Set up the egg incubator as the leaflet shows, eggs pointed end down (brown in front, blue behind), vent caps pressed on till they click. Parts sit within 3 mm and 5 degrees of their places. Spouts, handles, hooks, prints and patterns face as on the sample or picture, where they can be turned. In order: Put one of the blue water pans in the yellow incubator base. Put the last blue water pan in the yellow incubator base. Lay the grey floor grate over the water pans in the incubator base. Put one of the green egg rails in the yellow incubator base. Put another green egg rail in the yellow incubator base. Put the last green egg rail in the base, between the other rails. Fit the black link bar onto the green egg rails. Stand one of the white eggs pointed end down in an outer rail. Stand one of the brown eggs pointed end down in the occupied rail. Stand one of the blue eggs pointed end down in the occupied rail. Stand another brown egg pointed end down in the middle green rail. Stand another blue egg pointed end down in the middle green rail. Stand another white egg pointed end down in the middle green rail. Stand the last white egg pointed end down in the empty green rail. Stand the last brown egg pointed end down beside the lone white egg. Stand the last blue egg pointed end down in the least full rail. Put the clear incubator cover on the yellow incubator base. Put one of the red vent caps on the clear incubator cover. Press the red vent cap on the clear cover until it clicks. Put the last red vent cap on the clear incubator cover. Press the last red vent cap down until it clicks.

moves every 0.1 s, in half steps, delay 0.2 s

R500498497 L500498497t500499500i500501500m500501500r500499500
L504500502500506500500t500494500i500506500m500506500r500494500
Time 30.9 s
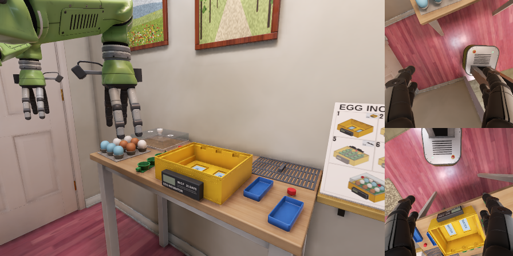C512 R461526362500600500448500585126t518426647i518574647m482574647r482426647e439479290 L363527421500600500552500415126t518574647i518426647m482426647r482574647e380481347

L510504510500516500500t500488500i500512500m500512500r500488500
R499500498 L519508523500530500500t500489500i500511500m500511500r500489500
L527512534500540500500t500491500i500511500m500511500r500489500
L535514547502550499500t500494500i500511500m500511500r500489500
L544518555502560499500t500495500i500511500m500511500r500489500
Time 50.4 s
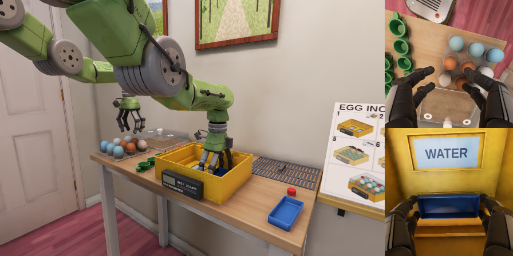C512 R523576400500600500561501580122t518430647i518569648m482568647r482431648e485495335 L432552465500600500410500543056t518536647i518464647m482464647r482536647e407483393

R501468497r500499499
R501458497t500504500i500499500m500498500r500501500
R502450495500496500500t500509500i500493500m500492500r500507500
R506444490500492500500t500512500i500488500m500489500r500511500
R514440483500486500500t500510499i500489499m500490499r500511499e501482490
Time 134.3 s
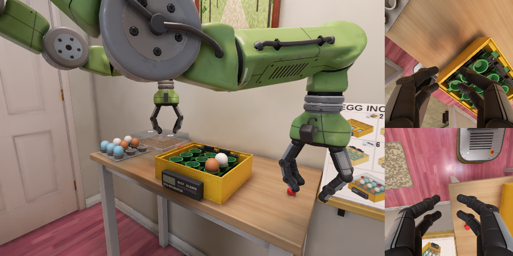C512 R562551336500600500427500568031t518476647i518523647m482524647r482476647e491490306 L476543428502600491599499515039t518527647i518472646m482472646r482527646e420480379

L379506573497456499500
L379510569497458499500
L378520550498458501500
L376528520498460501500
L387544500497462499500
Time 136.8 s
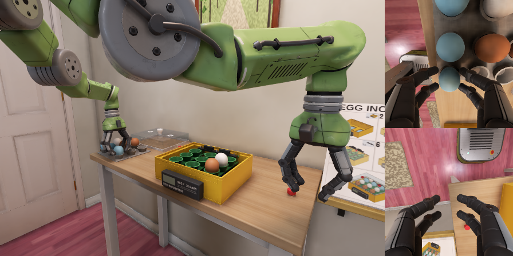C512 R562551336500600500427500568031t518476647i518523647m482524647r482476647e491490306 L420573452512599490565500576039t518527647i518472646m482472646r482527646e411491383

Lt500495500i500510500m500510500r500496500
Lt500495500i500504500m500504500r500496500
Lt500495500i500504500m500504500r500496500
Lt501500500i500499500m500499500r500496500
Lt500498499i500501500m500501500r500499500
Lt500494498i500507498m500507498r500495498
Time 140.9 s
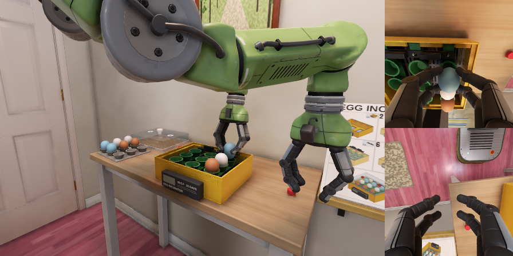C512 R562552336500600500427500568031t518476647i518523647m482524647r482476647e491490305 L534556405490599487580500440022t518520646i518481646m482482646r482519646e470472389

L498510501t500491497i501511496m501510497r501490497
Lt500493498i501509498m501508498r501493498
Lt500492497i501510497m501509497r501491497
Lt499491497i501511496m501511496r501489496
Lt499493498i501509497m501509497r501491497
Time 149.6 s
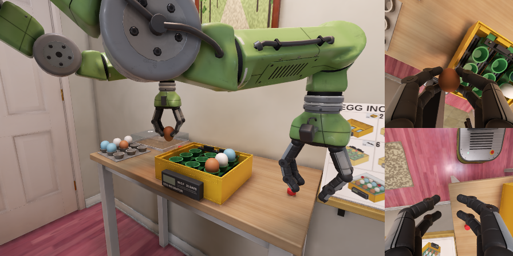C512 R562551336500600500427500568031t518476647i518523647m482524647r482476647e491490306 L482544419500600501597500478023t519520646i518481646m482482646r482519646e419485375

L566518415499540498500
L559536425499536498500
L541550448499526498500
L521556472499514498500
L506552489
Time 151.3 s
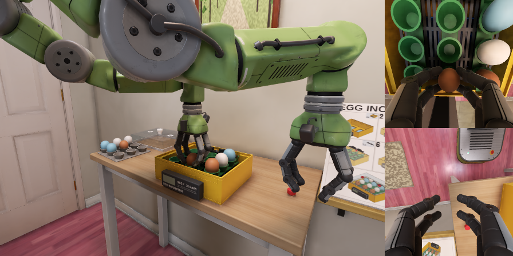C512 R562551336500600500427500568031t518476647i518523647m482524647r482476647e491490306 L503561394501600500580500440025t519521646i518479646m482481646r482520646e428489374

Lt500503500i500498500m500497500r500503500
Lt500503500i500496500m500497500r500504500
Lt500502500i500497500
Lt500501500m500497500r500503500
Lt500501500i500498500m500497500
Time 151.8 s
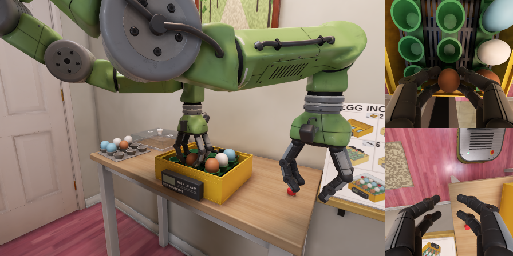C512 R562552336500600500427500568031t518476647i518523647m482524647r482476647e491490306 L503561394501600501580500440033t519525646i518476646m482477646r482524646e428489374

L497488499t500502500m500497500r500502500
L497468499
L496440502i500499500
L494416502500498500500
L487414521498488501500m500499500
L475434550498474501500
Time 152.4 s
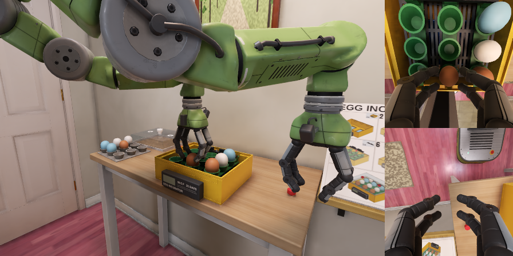C512 R562552336500600500427500568031t518476647i518523647m482524647r482476647e491490306 L503554394501600501580500440038t519527646i518473646m482474646r482527646e428487374

L461460577501464502500
L447482590501458502500
L435496593501456502500
L424502593501456502500
L411502592501458502500
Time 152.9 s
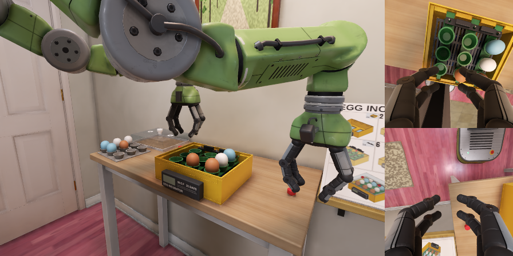C512 R562552336500600500427500568031t518476647i518523647m482524647r482476647e491490306 L496540408501600500592499460038t519527646i518473646m482473646r482527646e425483376

L403502589500456500500
L395504586501456502500
L393502587503456501500e480496504
L390502584503456501500
L385502577501456502500
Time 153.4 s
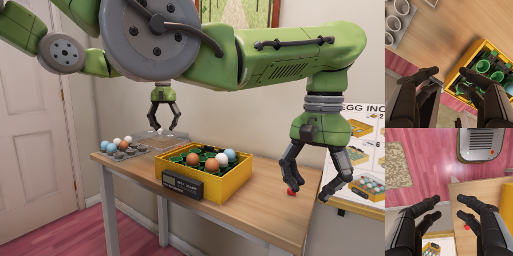C512 R562551336500600500427500568031t518476647i518523647m482524647r482476647e491490306 L473541432501600499600499498038t519527646i518473646m482473646r482527646e418483378

L382506570501458502500
L383506567501458502500
L383510563501456502500
L385514556502456504500
L386524540502458504500
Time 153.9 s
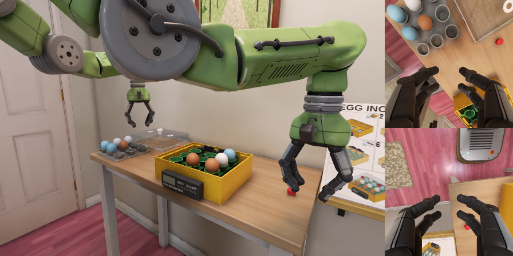C512 R562551336500600500427500568031t518476647i518523647m482524647r482476647e491490306 L444542452501600500593499537038t519527646i518473646m482473646r482527646e415483380

L392532518501458502500
L404548504503462501500
L422562505503468501500
L447568507501476502500
L470564506501486502500
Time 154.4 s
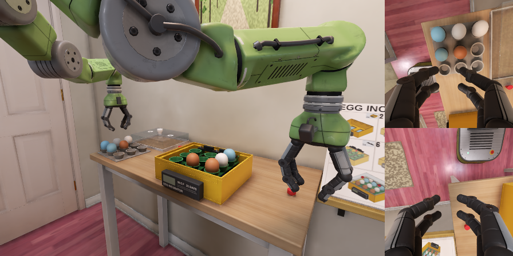C512 R562551336500600500427500568031t518476647i518523647m482524647r482476647e491490306 L416549460501600500573499569038t519527646i518473646m482473646r482527646e411486383

L489548505
L496522502
hold
hold
hold
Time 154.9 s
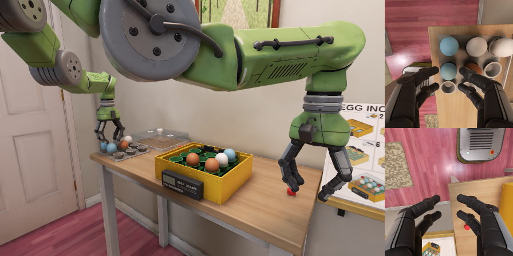C512 R562551336500600500427500568031t518476647i518523647m482524647r482476647e491490306 L408563462500600500564500577038t519527646i518473646m482473646r482527646e410491386

hold
L499516498
L500532496
L500538496
L499534498
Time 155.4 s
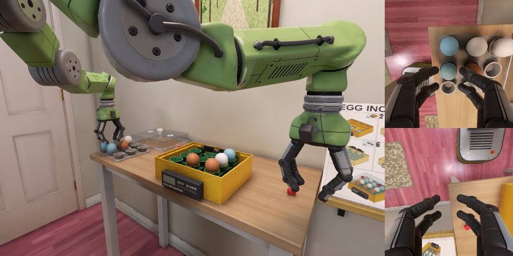C512 R562551336500600500427500568031t518476647i518523647m482524647r482476647e491490306 L408563462500600501565500576038t519527646i518473646m482473646r482527646e410491385

L499528498
L498522496t500498500i500503500m500502500r500498500
L499510498t500493500i500505500m500507500r500493500
Lt500496500m500509500r500491500
Lt500496500i500505500m500504500r500496500
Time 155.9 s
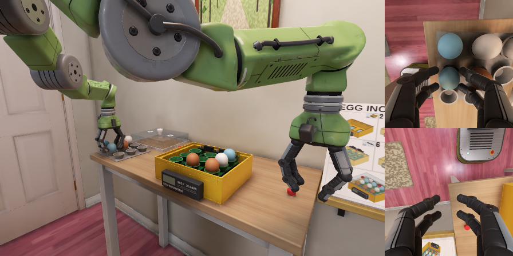C512 R562551336500600500427500568031t518476647i518523647m482524647r482476647e491490306 L408572462500600500565500576037t519527646i518473646m482473646r482527646e410493386

Lt500496500i500505500m500504500r500496500
Li500505500r500501500
Lt500498499i500505498m500505499r500495499
Lt500494497i500510496m500510496r500489496
L499496498t500491496i500514494m500514495r500484494
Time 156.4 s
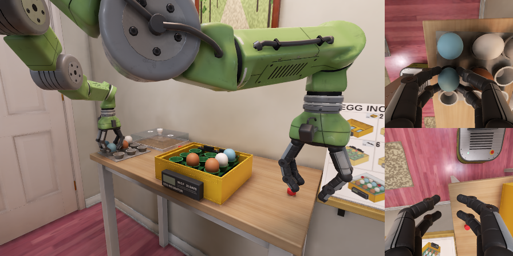C512 R562551336500600500427500568031t518476647i518523647m482524647r482476647e491490306 L408572462500600501565500576026t519520647i518479647m482480646r482520646e410494386

L499478498t500493498i500510497m500510497r500488496
L500454500t499495499i500507498m500507498r500491498
L504428498
L512412493500504500500i500509497m500508497r500491497e502468490
L542416480500516500500t500493498i500510497m500510497r500489496
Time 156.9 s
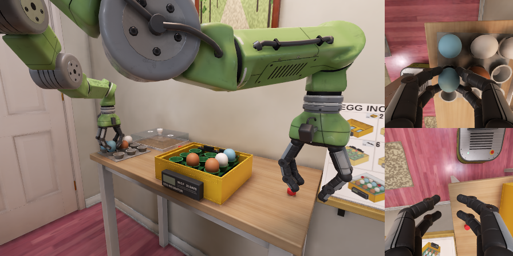C512 R562551336500600500427500568031t518476647i518523647m482524647r482476647e491490306 L408568462500600501565499576023t519520646i518480646m482482646r482518646e410493385

L573436467498530501500t500492497i500511496m500511496r500487495
L595460457498538501500i500512496m500512496
L605478455497542499500t500492497
L607488455497542499500
L607492455499542498500
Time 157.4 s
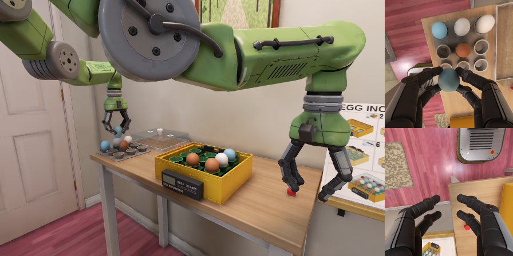C512 R562551336500600500427500568031t518476647i518523647m482524647r482476647e491490306 L422551456499600501577500564023t519519646i518480646m482482646r482518646e412487379

L606494453499542498500
L606492453499544498500
L607490455499542498500
L609490454499542498500
L607492455499542498500
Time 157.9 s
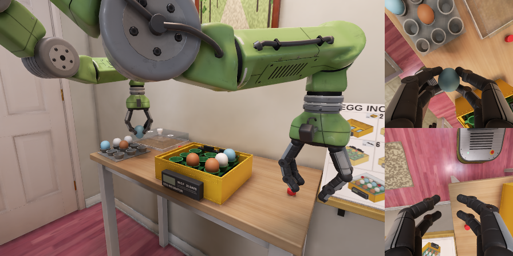C512 R562551336500600500427500568031t518476647i518523647m482524647r482476647e491490306 L449548445499600501595501531023t519519646i518480646m482482646r482518646e414486376

L607492455499544498500
L607492455499544498500
L607492455499542498500
L607492455499542498500
L607490455499542498500
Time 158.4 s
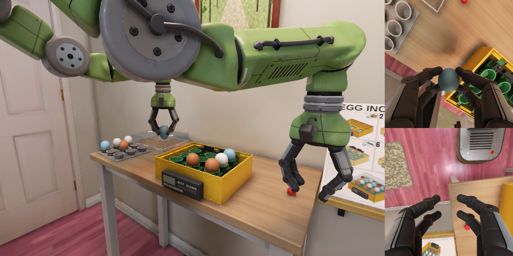C512 R562551336500600500427500568031t518476647i518523647m482524647r482476647e491490306 L477546433499600501600501493023t519519646i518480646m482482646r482518646e421485380

L609492454499544498500
L607496455498542496500
L603508456499542498500
L593524458499538498500
L564544471499526498500
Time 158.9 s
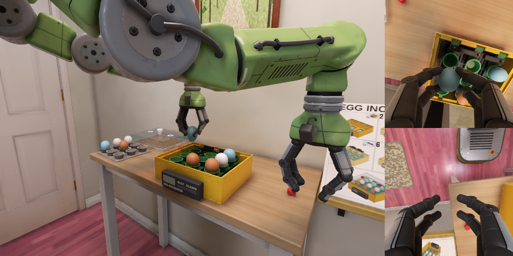C512 R562551336500600500427500568031t518476647i518523647m482524647r482476647e491490306 L505545422499600501590501457023t519519646i518480646m482482646r482518646e438482384

L531558485498512496500
L509554496
L500542500501502497500
L496530502
L496522500
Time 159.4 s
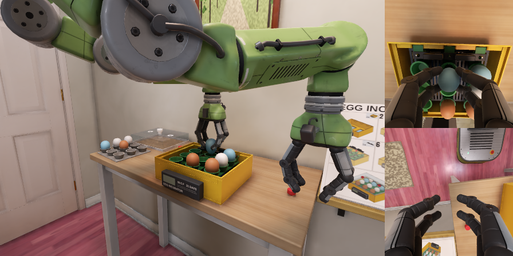C512 R562552336500600500427500568031t518476647i518523647m482524647r482476647e491490306 L520556416500600500580500440023t519519646i518480646m482482646r482518646e449483386

L497510499t500496499i500507498m500507498r500492497
hold
hold
hold
hold
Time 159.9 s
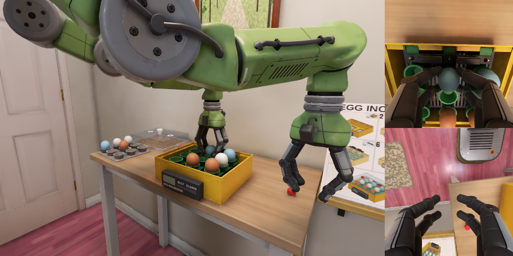C512 R562552336500600500427500568031t518476647i518523647m482524647r482476647e491490306 L519561416500600501580500440023t519520646i518480646m482482646r482518646e449484386

hold
hold
L496500500
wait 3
Lt500498499i500504499m500504499r500496499
Lt500501500i500501500m500501500r500499500
Li500499500m500499500r500501500
Lt500501500i500498500m500498500r500501500
L498500501t500502500i500497500m500497500r500502500
Lt500503500i500497500m500497500r500503500
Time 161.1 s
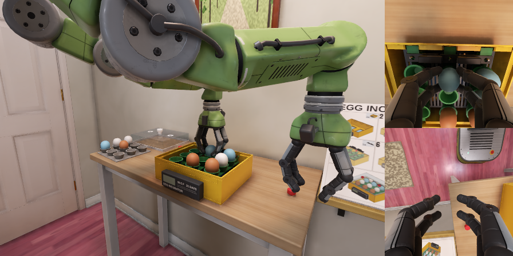C512 R562552336500600500427500568031t518476647i518523647m482524647r482476647e491490306 L519561416500600501580500439026t519521646i518479646m482481646r482520646e449485386

Lt500505500i500495500m500494500r500506500
Lr500507500
Lt499502500
Lr500502500
L497486499t500501500m500498500
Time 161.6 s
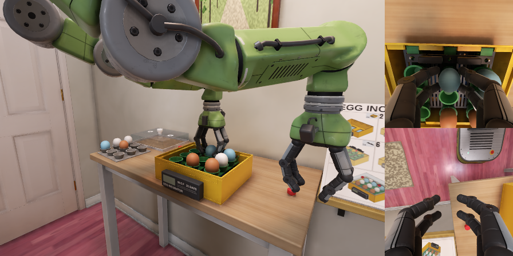C512 R562552336500600500427500568031t518476647i518523647m482524647r482476647e491490306 L519561416500600500580500439036t519526646i518474646m482475646r482525646e449485386

L497466499
L496440502500498500500e496476500
L493416503500494500500
L473414518500478500500
L444432541498454501500
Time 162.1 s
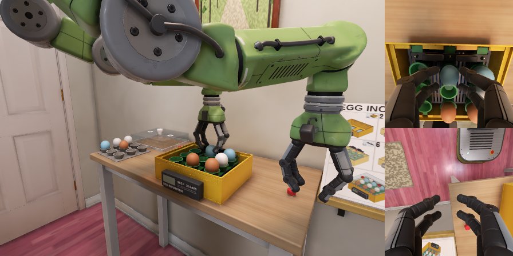C512 R562552336500600500427500568031t518476647i518523647m482524647r482476647e491490306 L519554416500600501580500440038t519527646i518473646m482473646r482528646e448482386

L417460561498432501500
L406482570500422500500
L402496572501420502500
L405502573499418503500
L405504573499418503500
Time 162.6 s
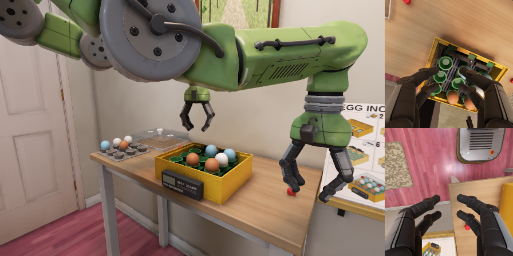C512 R562552336500600500427500568031t518476647i518523647m482524647r482476647e491490306 L505540427501600500598499479038t519527646i518473646m482472646r482528646e438481386

L404504571501418502500
L404504571501420502500
L404502571501420502500
L404502571501420502500
L404502571501420502500
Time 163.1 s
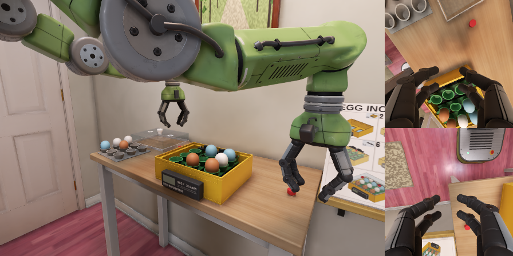C512 R562551336500600500427500568031t518476647i518523647m482524647r482476647e491490306 L480540446500600500587500549038t519527646i518473646m482472646r482528646e428484389

L406502570501420502500
L406502570501420502500
L406504570501420502500
L406504570501420502500e482494540
L406508570503420501500
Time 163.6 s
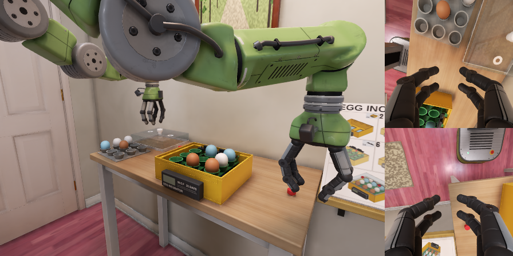C512 R562551336500600500427500568031t518476647i518523647m482524647r482476647e491490306 L456541465500600500532500595038t519527646i518473646m482472646r482528646e423485396

L408512570503422501500
L409520567501422502500
L409530567501424502500
L419546560503430501500
L431562551503440501500
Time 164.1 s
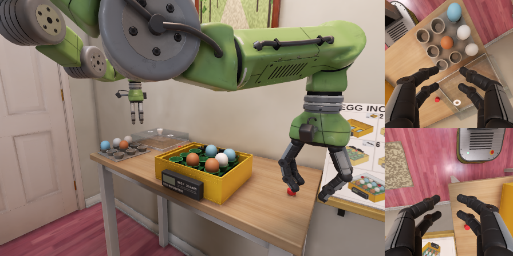C512 R562551336500600500427500568031t518476647i518523647m482524647r482476647e491490306 L432545483500600499462501592038t519527646i518473646m482472646r482528646e418485408

L450568536503456501500
L472562521503476501500
L490544507503490501500
L499520498
hold
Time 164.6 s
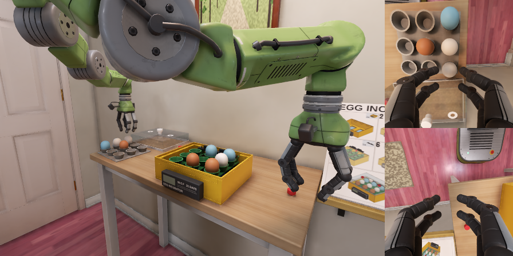C512 R562551336500600500427500568031t518476647i518523647m482524647r482476647e491490306 L416560496500600499424500565038t519527646i518473646m482472646r482528646e413485420

L503498497
hold
L501508497
L502522499
L504534498
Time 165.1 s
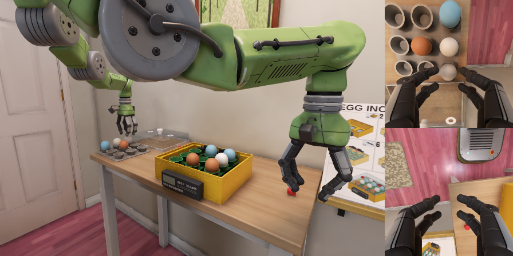C512 R562551336500600500427500568031t518476647i518523647m482524647r482476647e491490306 L416562496499600500423499564038t519527646i518473646m482472646r482528646e413486420

L504534498
L501532497
L499524498
L499514498
hold
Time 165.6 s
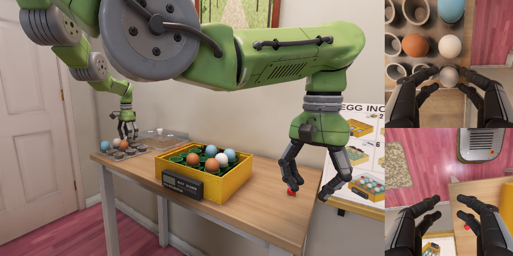C512 R562551336500600500427500568031t518476647i518523647m482524647r482476647e491490306 L416570496499600500423500564038t519527646i518473646m482472646r482528646e413486422

hold
Lt500498500i500502500m500502500r500498500
Lt500492500i500504500m500507500r500493500
Lt500491500m500510500r500491500
Lt500496500i500504500m500504500r500496500
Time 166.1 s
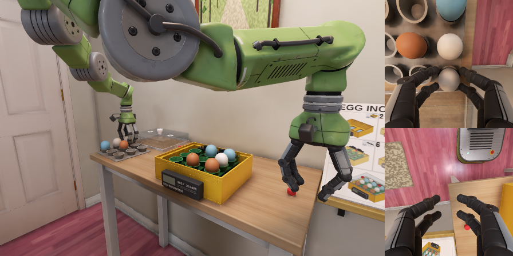C512 R562551336500600500427500568031t518476647i518523647m482524647r482476647e491490306 L416573496499600500423499564036t519526646i518474646m482473646r482527646e413486422

Lt500497500i500504500m500504500r500496500
Lt500501500i500504500m500499500r500501500
Lt500498499i500503499m500503499r500497499
Lt500494498i500508497m500509497r500491497
Lt500490497i500511496m500513496r500487496
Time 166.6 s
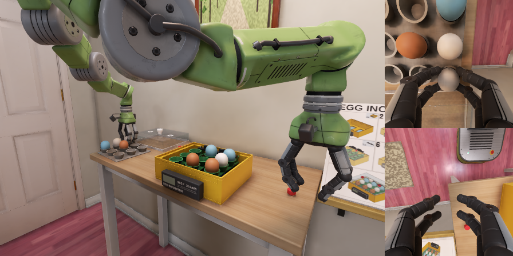C512 R562551336500600500427500568031t518476647i518523647m482524647r482476647e491490306 L416572496499600500423499564027t519521647i518478647m482479646r482521646e413487422

hold
L499494498i500511497
L499476498t499492497
L500454496i500512496r500489496
L508430488m500512496
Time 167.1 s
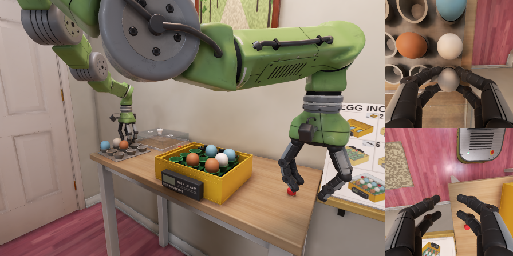C512 R562551336500600500427500568031t518476647i518523647m482524647r482476647e491490306 L416572496499600500423500564023t519519646i518479646m482481646r482519646e413487422

L519414479t499491497i500513496r500488496
L543422458
L564444436
L579466421
L583476419
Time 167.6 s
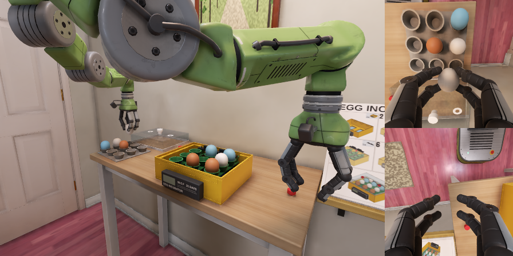C512 R562551336500600500427500568031t518476647i518523647m482524647r482476647e491490306 L422554490499600501423499564023t519519646i518479646m482481646r482518646e414487415

L584484416497498499500
L584486416
L584488416
L584486416499498498500e512502451
L584486416
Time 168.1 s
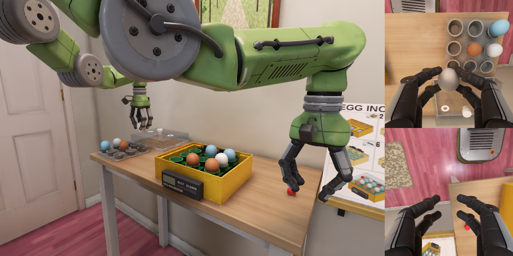C512 R562551336500600500427500568031t518476647i518523647m482524647r482476647e491490306 L444549470499600501423499563023t519519646i518479646m482481646r482518646e419492398

L584486416
L585486418
L583486419497498499500
L582486417
L583486419
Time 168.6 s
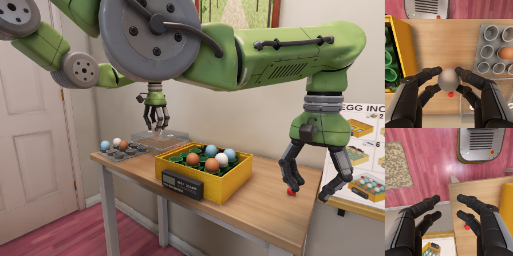C512 R562551336500600500427500568031t518476647i518523647m482524647r482476647e491490306 L466545448499600501422499563023t519519646i518479646m482481646r482518646e422493386

L583486419
L582486417499498498500
L582486417
L583486419
L583490419
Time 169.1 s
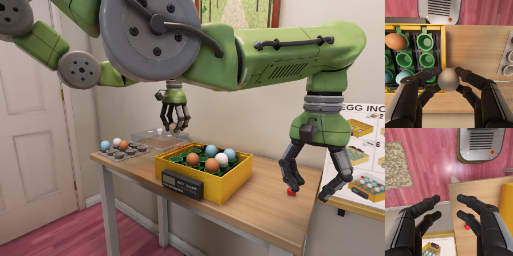C512 R562551336500600500427500568031t518476647i518523647m482524647r482476647e491490306 L488542427499600501421499561023t519519646i518479646m482481646r482518646e426493382

L581498420497498499500
L573522427
L558548443
L533566466
L510570487
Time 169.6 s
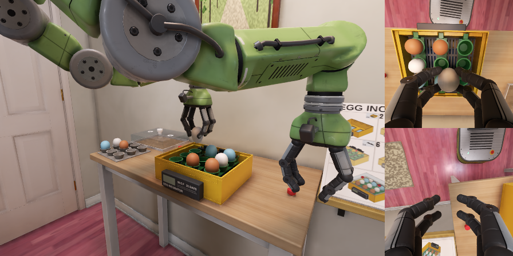C512 R562552336500600500427500568031t518476647i518523647m482524647r482476647e491490306 L508544408499600500420499561023t519518646i518479646m482481646r482518646e437493380

L496560500
L494544502501500497500
L497530503
L498520501
L498510501
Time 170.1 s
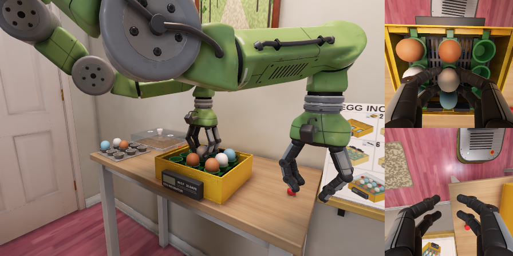C512 R562551336500600500427500568031t518476647i518523647m482524647r482476647e491490306 L511558405499600500420500560023t519518646i518479646m482481646r482518646e439497379

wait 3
Lt500495498i500506498m500506498r500494498
Lt500501500i500501500m500501500r500499500
Li500499500m500499500r500501500
Lt500501500i500499500m500498500r500501500
Lt500502500i500498500m500498500r500502500
Lt500503500i500498500m500497500r500503500
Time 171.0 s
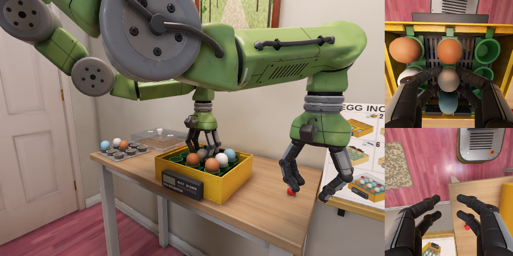C512 R562552336500600500427500568031t518476647i518523647m482524647r482476647e491490306 L511560405500600500420500561026t519520646i518478646m482480646r482520646e438497379

Lt499506500i500495500m500495500r500506500
hold
Li500498500
hold
L497488499t500501500m500499500r500502500
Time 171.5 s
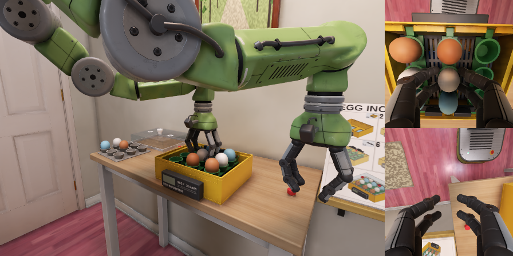C512 R562552336500600500427500568031t518476647i518523647m482524647r482476647e491490306 L511560405500600500420500561036t518526646i518473646m482475646r482525646e438497379

L497468499
L496442502
L492418506e502472504
L468422522
L437450546i500499500
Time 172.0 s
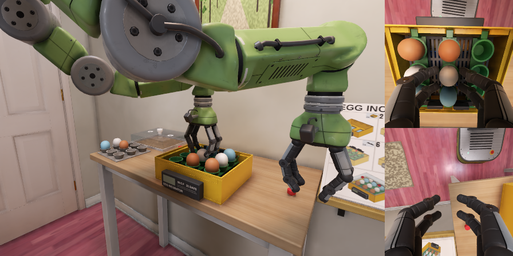C512 R562552336500600500427500568031t518476647i518523647m482524647r482476647e491490306 L511554405500600500420500561038t518527646i518473646m482473646r482528646e438496379

L414478563
L403492569499502503500
L402498570
L402500572501502502500
L404502571
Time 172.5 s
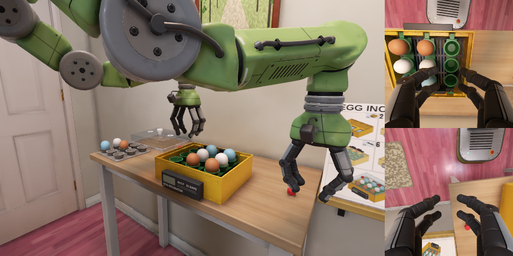C512 R562551336500600500427500568031t518476647i518523647m482524647r482476647e491490306 L496543417500600500421501561039t518528646i518472646m482473646r482528646e429493380

L405500569
L405500569501502502500
L403500569
L402502572
L402500572
